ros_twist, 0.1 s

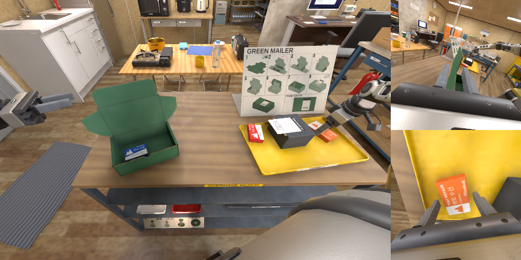R 295 -710 872, 19 1 -98, -4 100 0, 78. L 591 157 1079, 0 -100 0, -99 0 11, 30. Base. Head -24 47. Camera 113 -32 1337, 62 -28 -73, -41 -91 0

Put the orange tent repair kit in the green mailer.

right_twist: {linear: {x: -0.003, y: -0.005, z: -0.021}, angular: {x: 0.00, y: 0.00, z: 0.00}}
right_gripper: {position: 0.078}
left_twist: {linear: {x: 0.000, y: 0.000, z: 0.000}, angular: {x: 0.00, y: 0.00, z: 0.00}}
left_gripper: {position: 0.030}
cmd_vel: {linear: {x: 0.000, y: 0.000}, angular: {z: 0.00}}
head: {pan: 0.00, tilt: 0.00}
